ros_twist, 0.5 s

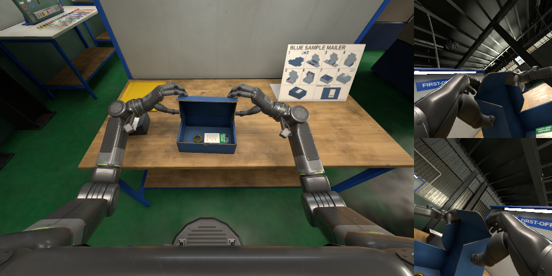R 520 -107 1060, 30 85 -44, 18 40 90, 68, tips 16 5 125, 21 88 125, 4 88 125, -13 87 122, -28 88 109. L 529 103 1059, 23 -87 -44, -14 42 -90, 69, tips 16 -5 125, 21 -89 125, 4 -88 125, -12 -89 122, -27 -90 109. Base. Head 0 52. Camera 75 0 1426, 61 0 -79, 0 -100 0

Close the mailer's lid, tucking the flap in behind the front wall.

right_twist: {linear: {x: -0.079, y: 0.006, z: -0.060}, angular: {x: -0.24, y: -0.49, z: 0.00}}
right_gripper: {position: 0.058}
right_thumb: {thumb_x: -0.001, thumb_y: 0.001, thumb_z: 0.000}
right_index: {index_x: 0.000, index_y: -0.003, index_z: 0.000}
right_middle: {middle_x: 0.000, middle_y: -0.002, middle_z: 0.000}
right_ring: {ring_x: 0.000, ring_y: -0.004, ring_z: 0.000}
right_little: {little_x: 0.000, little_y: -0.004, little_z: 0.000}
left_twist: {linear: {x: -0.078, y: 0.000, z: -0.059}, angular: {x: 0.18, y: -0.51, z: 0.01}}
left_gripper: {position: 0.051}
left_thumb: {thumb_x: -0.004, thumb_y: -0.008, thumb_z: -0.001}
left_index: {index_x: 0.000, index_y: 0.005, index_z: 0.000}
left_middle: {middle_x: 0.000, middle_y: 0.004, middle_z: 0.000}
left_ring: {ring_x: 0.000, ring_y: 0.011, ring_z: 0.000}
left_little: {little_x: 0.000, little_y: 0.009, little_z: 0.000}
cmd_vel: {linear: {x: 0.000, y: 0.000}, angular: {z: 0.000}}
head: {pan: 0.00, tilt: 0.00}
